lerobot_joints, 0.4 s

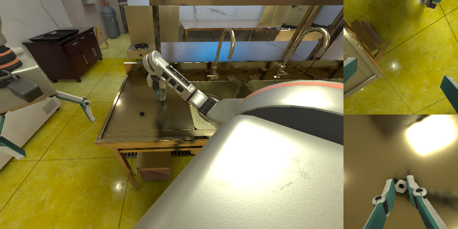R joints 51 36 -17 89 144 150 4, 646 -505 39, 17 -27 -95, -86 -51 -1, 23. L joints 122 8 -91 90 150 -113 118, 495 -16 245, 0 0 -100, 0 100 0, 144. Torso joints 215. Camera 143 -61 514, 49 -53 -69, -73 -68 0
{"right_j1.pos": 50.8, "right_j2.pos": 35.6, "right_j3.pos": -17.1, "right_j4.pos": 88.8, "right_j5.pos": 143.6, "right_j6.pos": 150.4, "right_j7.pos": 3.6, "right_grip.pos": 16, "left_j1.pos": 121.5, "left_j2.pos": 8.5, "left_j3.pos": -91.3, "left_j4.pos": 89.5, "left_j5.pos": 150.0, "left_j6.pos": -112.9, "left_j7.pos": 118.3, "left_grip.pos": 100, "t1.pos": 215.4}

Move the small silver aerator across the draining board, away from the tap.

{"right_j1.pos": 52.3, "right_j2.pos": 34.6, "right_j3.pos": -17.8, "right_j4.pos": 87.1, "right_j5.pos": 143.1, "right_j6.pos": 150.2, "right_j7.pos": 3.6, "right_grip.pos": 12, "left_j1.pos": 121.5, "left_j2.pos": 8.5, "left_j3.pos": -91.3, "left_j4.pos": 89.5, "left_j5.pos": 150.0, "left_j6.pos": -112.9, "left_j7.pos": 118.3, "left_grip.pos": 100, "t1.pos": 215.4}
